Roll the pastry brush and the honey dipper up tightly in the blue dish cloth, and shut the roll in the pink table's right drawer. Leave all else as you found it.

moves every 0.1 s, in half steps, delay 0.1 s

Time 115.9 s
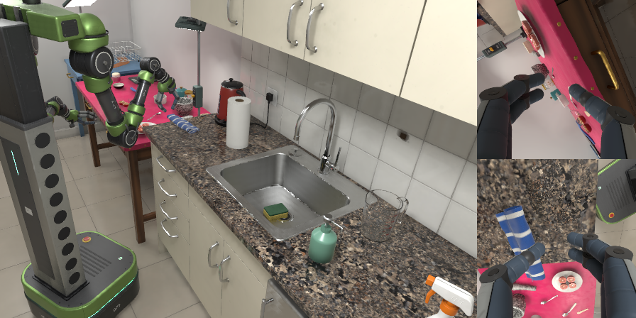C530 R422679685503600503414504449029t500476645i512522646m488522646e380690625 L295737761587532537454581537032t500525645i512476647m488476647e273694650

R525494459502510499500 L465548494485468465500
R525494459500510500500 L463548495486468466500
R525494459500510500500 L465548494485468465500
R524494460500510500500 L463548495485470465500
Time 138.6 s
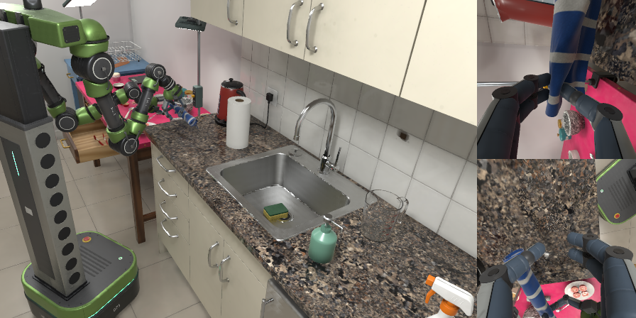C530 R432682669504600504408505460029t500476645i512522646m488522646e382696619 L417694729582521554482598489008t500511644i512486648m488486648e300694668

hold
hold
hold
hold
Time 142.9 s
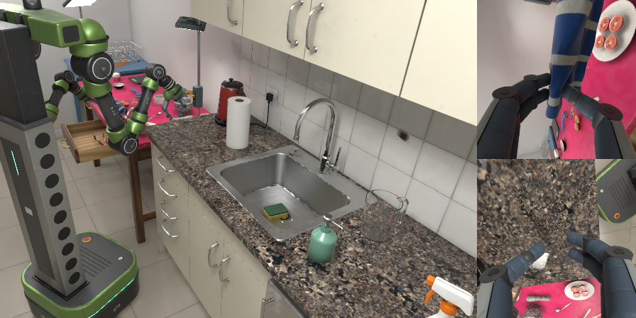C530 R431682669504600504408505460029t500476645i512522646m488522646e382696619 L317696758578527556478596484008t500511644i512486648m488485648e272699651

L378568528488496516500
L380572527488496516500
L380574527488496516500
L381574529488498516500
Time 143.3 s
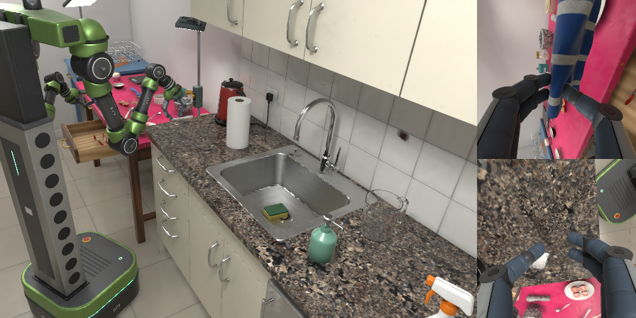C530 R431682669504600504408505460029t500476645i512522646m488522646e382696619 L297706763575536555471593478008t500511644i512486648m488485648e272699656

L380574527486498517500
L380574527486498517500
L380574527486496517500
L383574528488496516500
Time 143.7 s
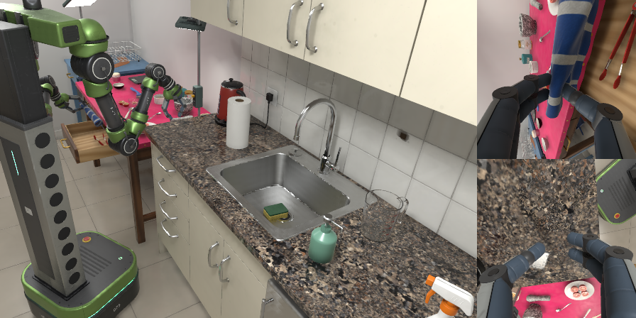C530 R431682669504600504408505460029t500476645i512522646m488522646e382696619 L277718768571546553463589472008t500511644i512486648m488485648e270699664

L386572526487496518500
L396568523485496519500
L423562517482498526500
L452556512476498531500
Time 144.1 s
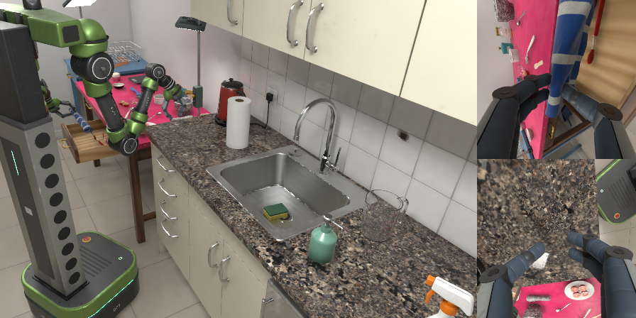C530 R431682670504600504408505460029t500476645i512522646m488522646e382696619 L259731773565556550456583465008t500511644i512486648m488485648e265697672

L479552507472498536500
L496548505468498538500
L504546503469500540500
L505544502469500540500
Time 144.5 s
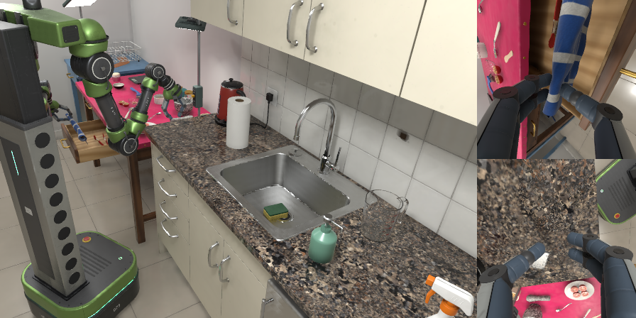C530 R431682670504600504408505460029t500476645i512522646m488522646e382696619 L253741775553574542442568454008t500511644i512487648m488485648e263696679

L505546502469500540500
L504546503469500540500
L506548503468500538500
L507548505470500537500
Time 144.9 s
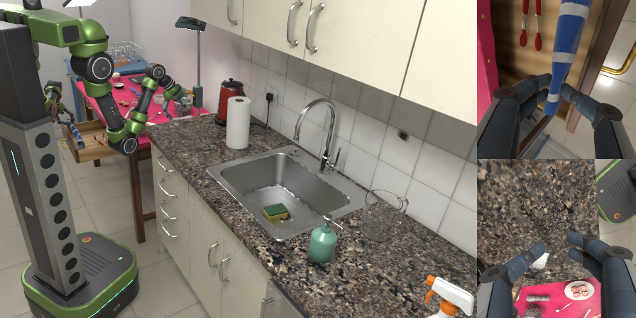C530 R431682670504600504408505460029t500476645i512522646m488522646e382696619 L253749775535589528430545445008t500511644i512487648m488486648e265694685

L514552508475500530500
L517554511484500520500
L525556516
L529558520499500503500
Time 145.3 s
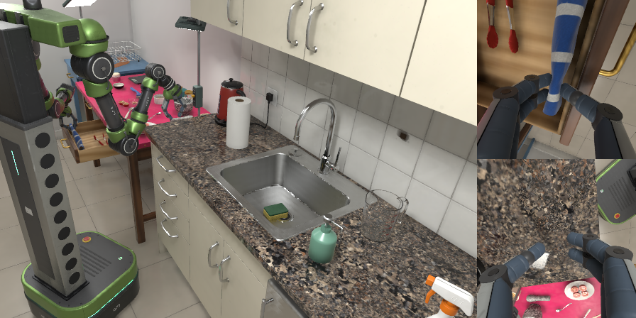C530 R431682670504600504408505460029t500476645i512522646m488522646e382696619 L254758776518597514424523440008t500511644i512487648m488486648e268691693

L533554523503500496500
L533556523507500492500
L530552522509500488500
L529550520511500483500
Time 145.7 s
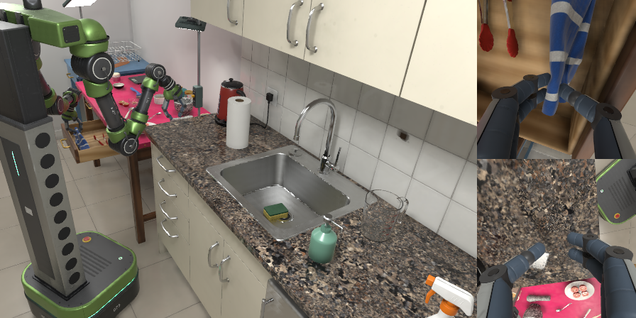C530 R432682669504600504408505460029t500476645i512522646m488522646e382696619 L260765780517598514423522440007t500509644i512486648m488484649e269689699

L527546520514500479500
L525538516517500477500
L520524516516500480500
L516514512515500485500
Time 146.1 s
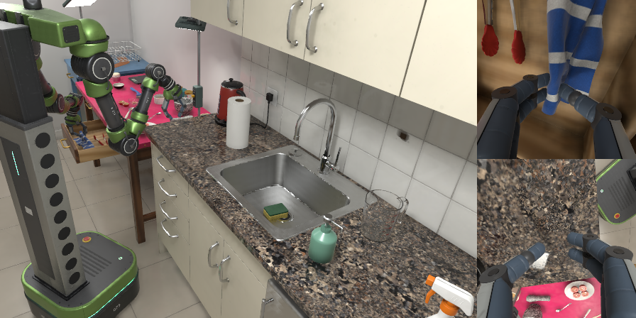C530 R431682670504600504408505460029t500476645i512522646m488522646e382696619 L264773784526595519426532441007t500509644i512486648m488485649e269688701

hold
L505506502
hold
hold
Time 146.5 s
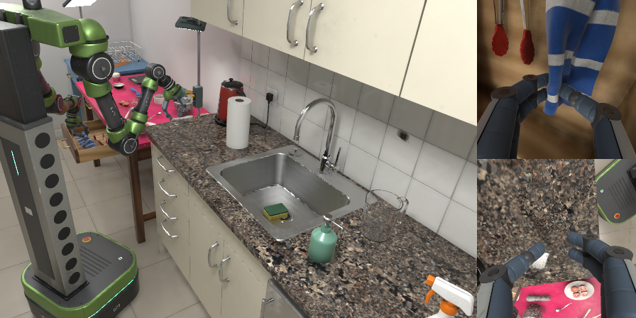C530 R431682669504600504408505460029t500476645i512522646m488522646e382696619 L267774786531592525428540444007t500509644i512486648m488485649e268688701

hold
L501504497
hold
hold
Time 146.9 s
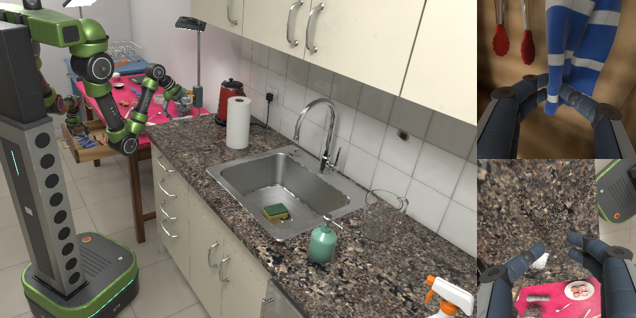C530 R431682669504600504408505460029t500476645i512522646m488522646e382696619 L267774786532591525428540444007t500509643i512486648m488485649e268688700

hold
hold
hold
hold
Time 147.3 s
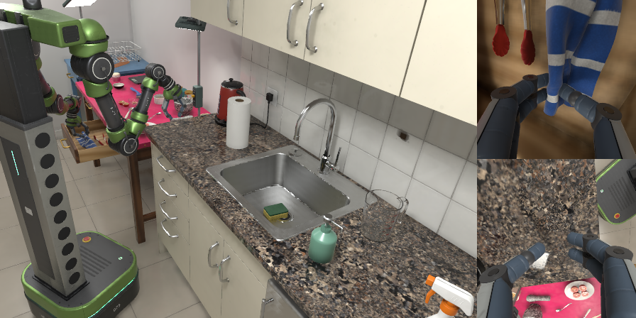C530 R431682669504600504408505460029t500476645i512522646m488522646e382696619 L267774786532591525428540444007t500509643i512486648m488485649e268688700

hold
hold
hold
hold
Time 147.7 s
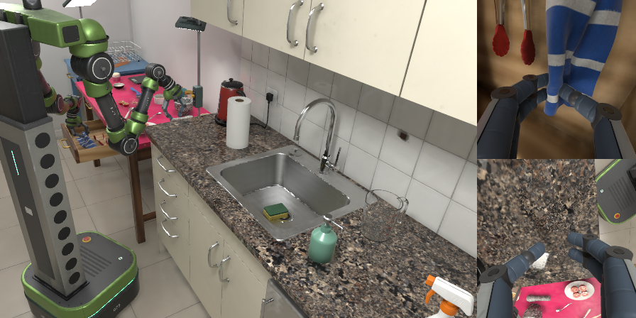C530 R431682669504600504408505460029t500476645i512522646m488522646e382696619 L267774786532591525428540444007t500509644i512486648m488485649e268688701

hold
hold
hold
L500500496t500491497i500513495m500514494
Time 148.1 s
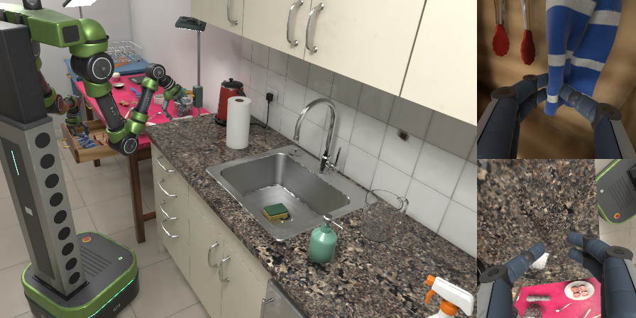C530 R431682669504600504408505460029t500476645i512522646m488522646e382696619 L267774786532591525428540444007t500509644i512486648m488485649e268688701

L500498496t500502500i500503497m500504496
L497496495t500512502i500493499m500495498
L497494495t500514501i500491499m500492498
L495488496t500514501i500489500m500490499
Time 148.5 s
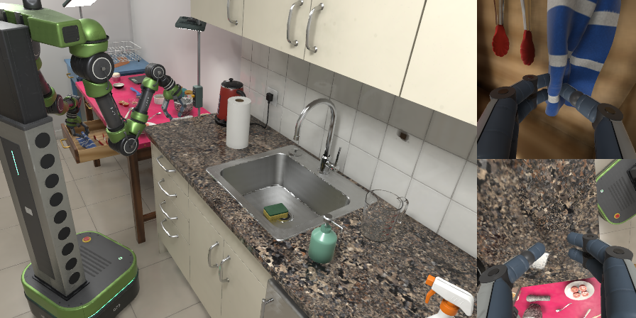C530 R431682669504600504408505460029t500476645i512522646m488522646e382696619 L267774786532592525428540444010t500513644i512486646m488485647e268688700

L494480494t500507500i500494500m500494500
L492472490t500502500i500498500m500498500
L490468490
L490462490
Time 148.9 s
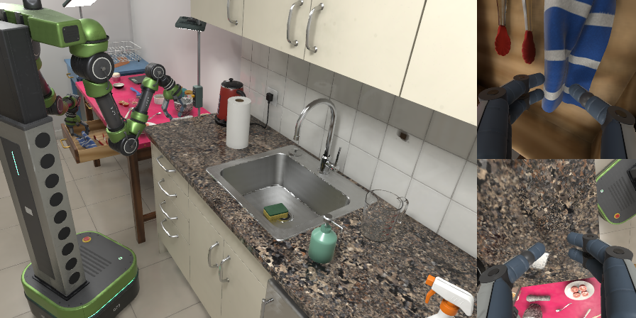C530 R431681670504600504408505460029t500476645i512522646m488522646e382696619 L266772785532592525428540444032t500525645i512476646m488477646e268689698

L486442487504500495500
L485418481509500488500
L488400466515500481500t500503501
L498398446519502476500t500501500
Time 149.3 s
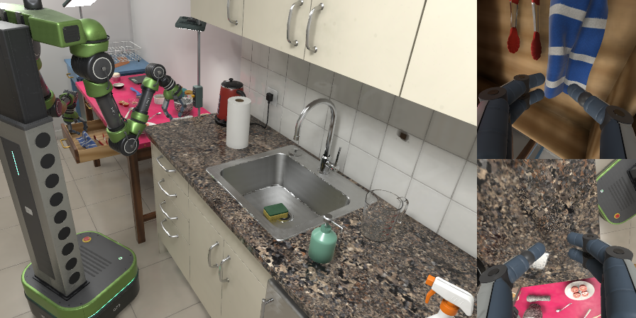C530 R431682670504600504408505460029t500476645i512522646m488522646e382696619 L264764784533590527429543444030t500523645i512477646m488477646e268691694

L511408421520502473500
L520418398521504472500
L527426383522504470500
L529430377524506469500
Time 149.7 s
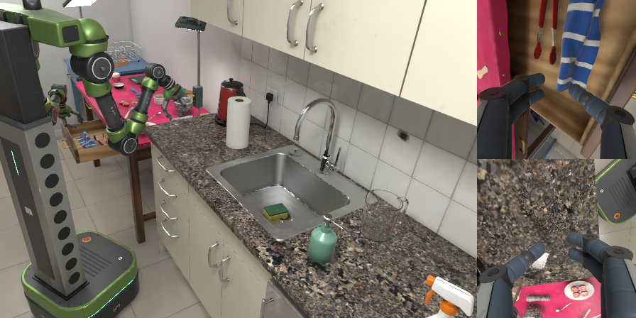C530 R431682669504600504408505460029t500476645i512522646m488522646e382696619 L265749773545582535435557450030t500524645i512477646m488477646e268696678

L527434383522506470500
L523442396520506473500
L518460429513504482500
L510478460
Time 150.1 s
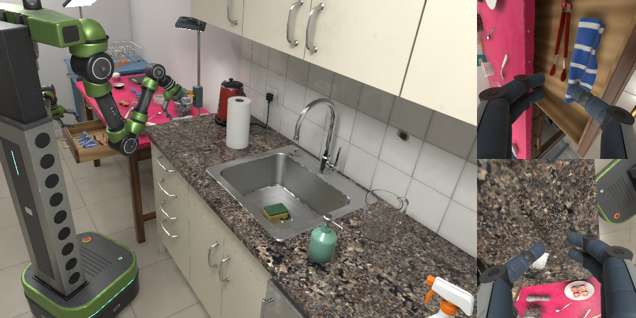C530 R431682669504600504408505460029t500476645i512522646m488522646e382696619 L269738755559569543445573459030t500524645i512477646m488477646e272699657

hold
L500496496502500499500
hold
hold
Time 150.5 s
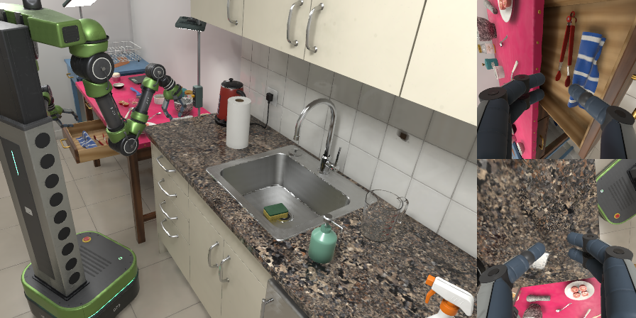C530 R431682670504600504408505460029t500476645i512522646m488522646e382696619 L270735750562565544447576462030t500524645i512477646m488477646e274699652

hold
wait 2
L501502497
hold
hold
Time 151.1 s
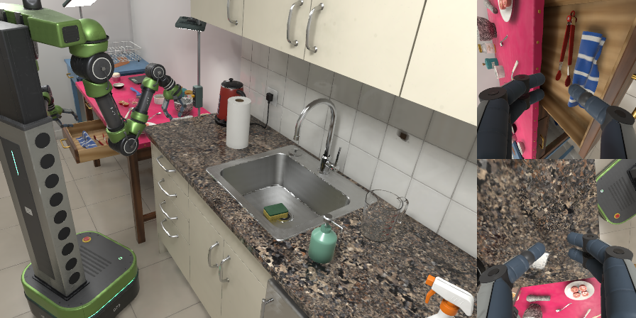C530 R431682669504600504408505460029t500476645i512522646m488522646e382696619 L270735750562565545447576462030t500524645i512477646m488477646e274699652

hold
L502506517496500505500t500497500i500504500m500503500
L504514537491500512500t500496500i500505500m500504500
L505526563483500523500m500504500
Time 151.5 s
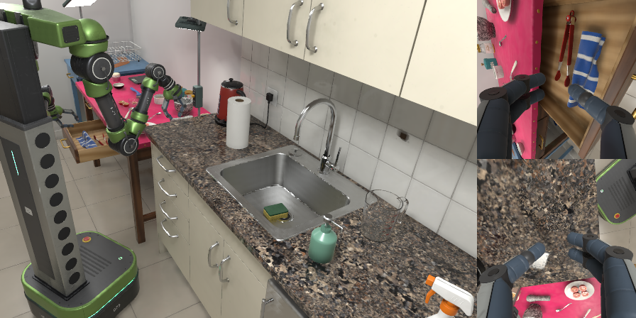C530 R431682669504600504408505460029t500476645i512522646m488522646e382696619 L271736751561566544447575461028t500523645i512478646m488478646e274699652

L505536584478500530500t500496500i500505500m500504500
L507540596475502534500t500496500i500505500m500504500
L509542600474502537500t500496500i500505500m500504500
L509542600474502537500t500496500i500505500m500504500
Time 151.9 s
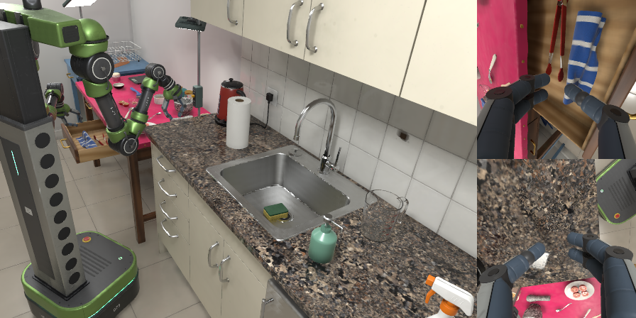C530 R431682670504600504408505460029t500476645i512522646m488522646e382696619 L271742764550580535435561454018t500518645i512484647m488483646e270698666

L509542595474500537500t500496500i500505500m500504500
L510542586475500534500t500496500i500505500m500504500
L509546575477500533500t500496500i500503500m500504500
L509550566480500529500t500498500i500501500m500501500
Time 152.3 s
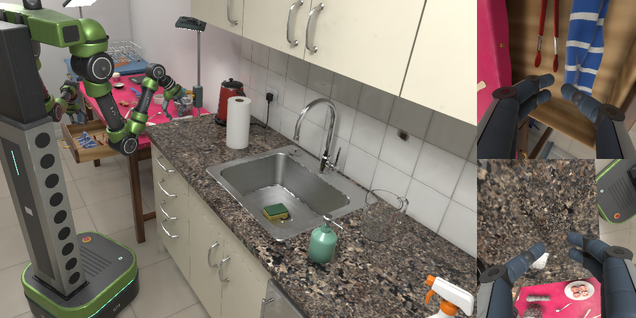C530 R431682670504600504408505460029t500476645i512522646m488522646e382696619 L273750779533592522425539447009t500514645i512489647m488487646e270694687

L509550561481500528500t500497499i500503499m500503499
L507544551484500525500t500498500i500501500m500502500
L506534540488500520500t500497499i500503499m500503499
L505522522492500514500t500493497i500506498m500506498
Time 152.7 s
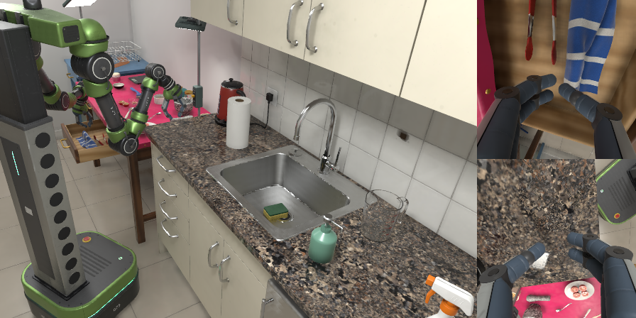C530 R431682670504600504408505460029t500476645i512522646m488522646e382696619 L274758789518598512420522444004t500511645i512491646m488490646e274685705

Lt500500501i500499501m500501501
Lt500499500i500501500m500501500
L499498498t500505502i500496501m500497501
Lt500502501m500499500
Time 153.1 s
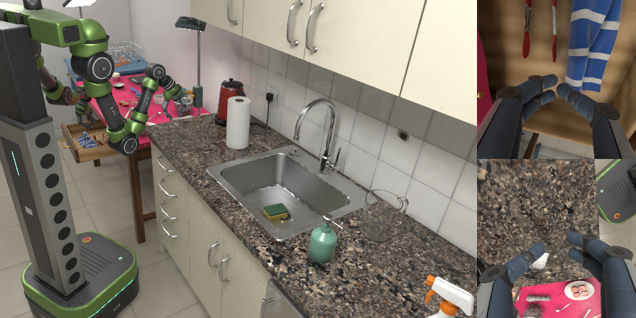C530 R431682669504600504408505460029t500476645i512522646m488522646e382696619 L274760791513599510419517443000t500509644i512493646m488492646e276681712

Lm500499501
hold
hold
L501496497
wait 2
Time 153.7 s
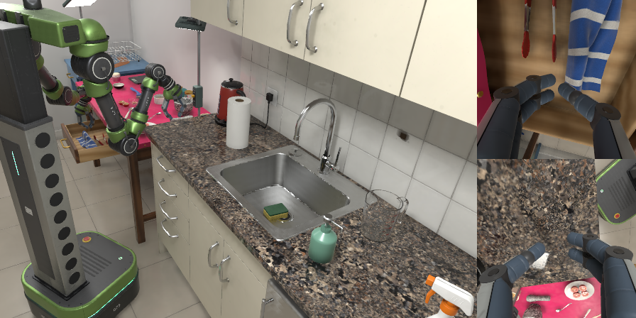C530 R431682670504600504408505460029t500476645i512522646m488522646e382696619 L274760791513599510419517443003t500511645i512490646m488491647e275681712

hold
L504512495
L507528492
L511542487
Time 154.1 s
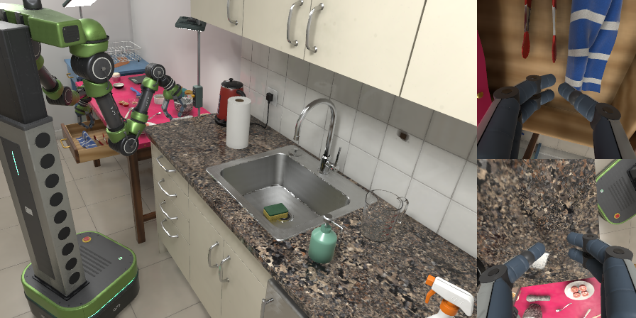C530 R431682669504600504408505460029t500476645i512522646m488522646e382696619 L274761791513599510419517443003t500511645i512490646m488491647e276681712

L510548485
L502540483
L490528482
L480516479
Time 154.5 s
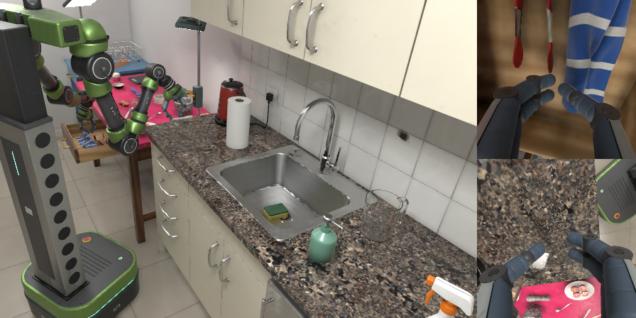C530 R431682670504600504408505460029t500476645i512522646m488522646e382696619 L276768789513599510419516443003t500511645i512490646m488491647e276680713

L474508478
L471504477
L470502478
L470504478501500497500
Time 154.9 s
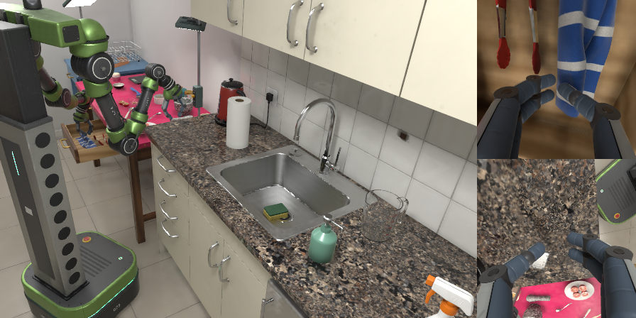C530 R431682669504600504408505460029t500476645i512522646m488522646e382696619 L272770786514599510419517443003t500511645i512490646m488491647e275682710

L471504480503500496500
L476506481504500495500
L481506485504500495500
L487506489
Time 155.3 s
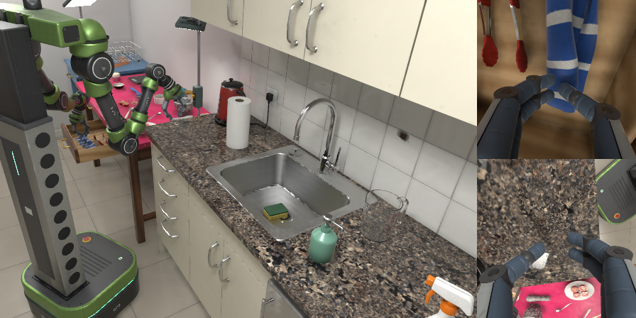C530 R431682669504600504408505460029t500476645i512522646m488522646e382696619 L267771783516598511420519443003t500511645i512490646m488491647e272685705

L491500491503500496500
L494484494503500496500
L498466492505500493500
L504444482509500488500
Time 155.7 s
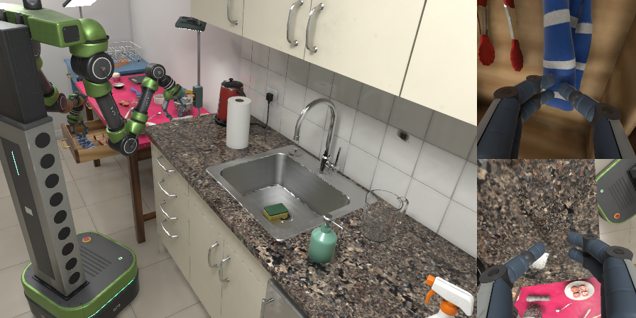C530 R431682670504600504408505460029t500476645i512522646m488522646e382696619 L266771782518598512420522444003t500511645i512490646m488491647e271687703

L510426465516500480500
L515412448520500473500
L518404438524500469500
L520406437523500467500
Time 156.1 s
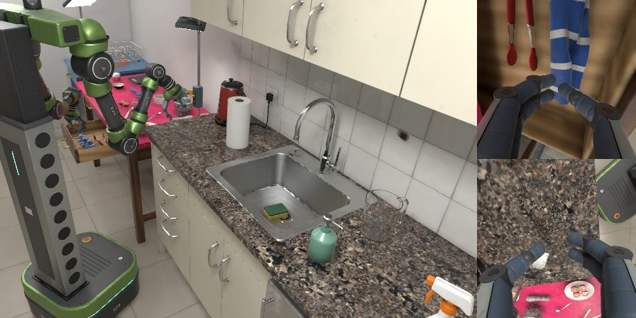C530 R431682670504600504408505460029t500476645i512522646m488522646e382696619 L267759777528594520423535446003t500511645i512490646m488491647e270692691

L518414442522500470500
L514440458
L508466477508502489500
hold
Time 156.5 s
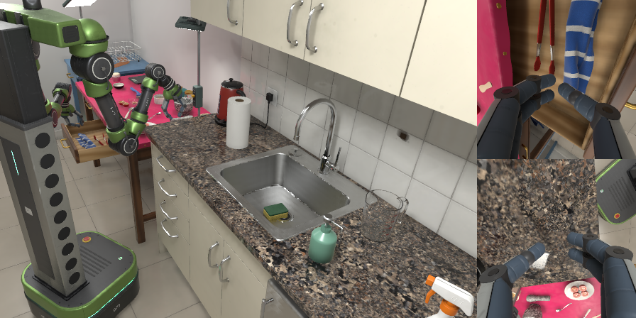C530 R431682669504600504408505460029t500476645i512522646m488522646e382696619 L270747769541586530430551450003t500511645i512490646m488491647e270697676

hold
hold
hold
L478490489505498493500t500509500i500491500m500491500
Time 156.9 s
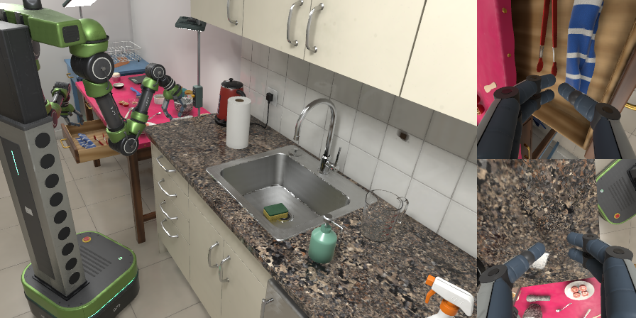C530 R431682670504600504408505460029t500476645i512522646m488522646e382696619 L270746768543585530430552451003t500511645i512490646m488491647e270697675

L454482482513494486500t500510500i500490500m500489500
L426476472522492477500t500509500
L408474466528488471500
L405480459530488468500m500498500
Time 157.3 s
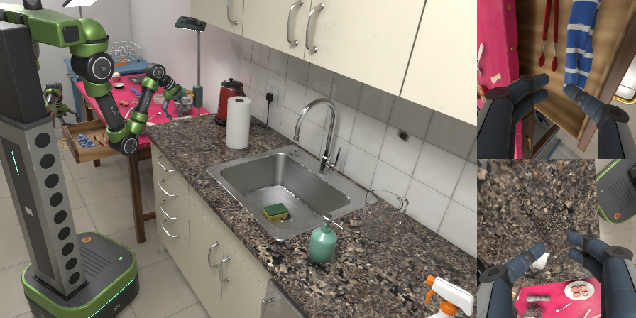C530 R431682670504600504408505460029t500476645i512522646m488522646e382696619 L263743766549579537436561453022t500520645i512482646m488481647e269698671

L409492454532488467500
L419510448534488466500
L430528443534486466500
L441550439534486466500
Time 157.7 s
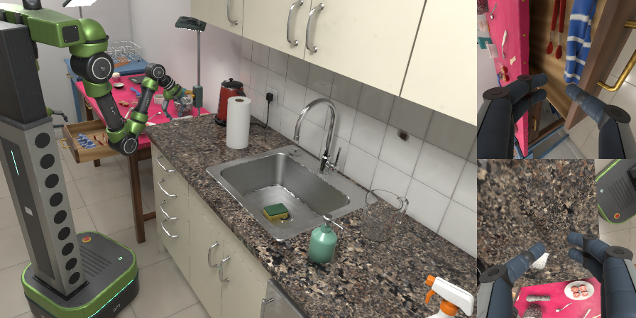C530 R431682669504600504408505460029t500476645i512522646m488522646e382696619 L249742759560560553453580462024t500521645i512480646m488480647e268699664

L453568435532486467500
L464584433532486467500
L472596433532486467500
L484600442534488466500
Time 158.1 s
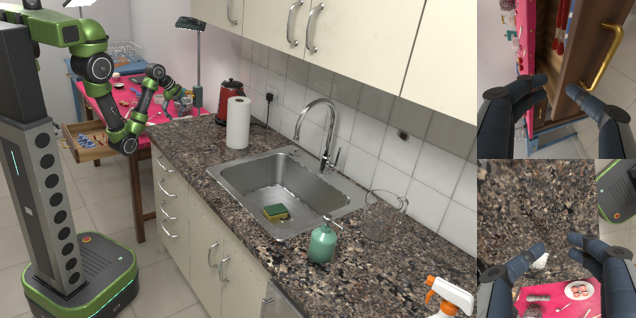C530 R431682669504600504408505460029t500476645i512522646m488522646e382696619 L241753750565537566473593475024t500521645i512480646m488480647e270699658

L495600457534492466500
L507592480533494468500
L517580498530496472500
L526556511522498481500
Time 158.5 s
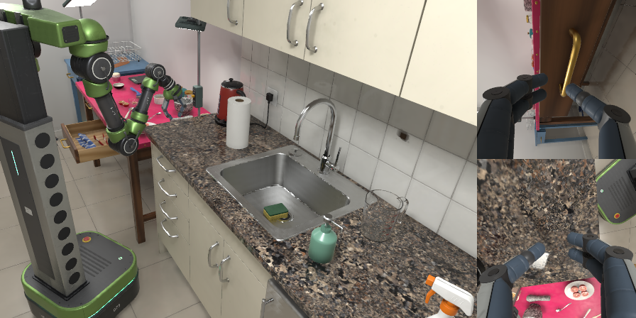C530 R431682669504600504408505460029t500476645i512522646m488522646e382696619 L240768744567511574493599492024t500521645i512480646m488480647e265699661

L535532518512498489500
L539514522504500495500
L546504525
L547500527
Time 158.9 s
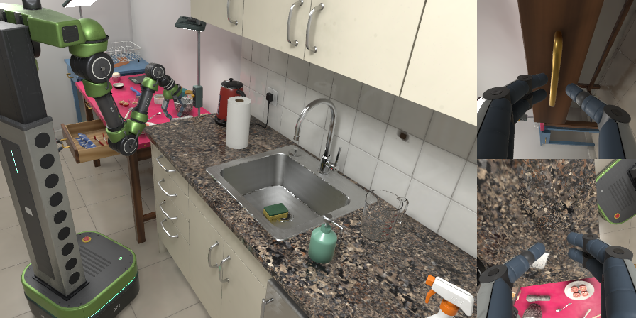C530 R431682670504600504408505460029t500476645i512522646m488522646e382696619 L246773747567500575500600500024t500521645i512480646m488480647e259697666

L551500531
L565500540
L581500552
L601500563i500499502
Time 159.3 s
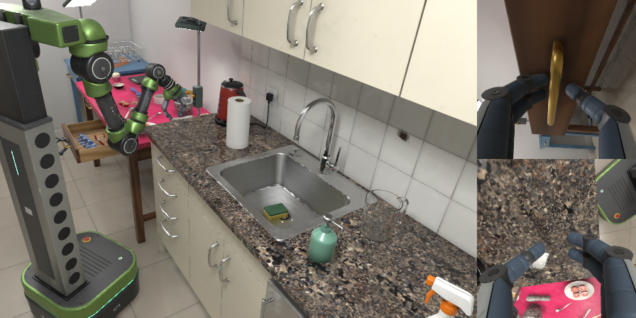C530 R431681669504600504408505460029t500476645i512522646m488522646e382696619 L254773752567500575500600500023t500521645i512481645m488480647e262698666

L612502571i500498503
L617502573
L618500574i500498503
L618500574i500498503
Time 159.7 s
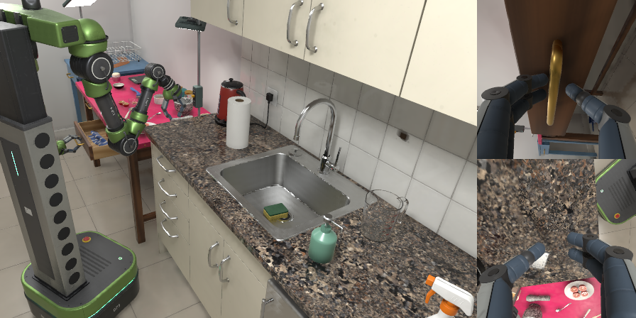C530 R431681669504600504408505460029t500476645i512522646m488522646e382696619 L270774763567500575500600500023t500521645i512481645m488480647e266698666

L617500573
L617500573i500497503
L617500573
L611500569
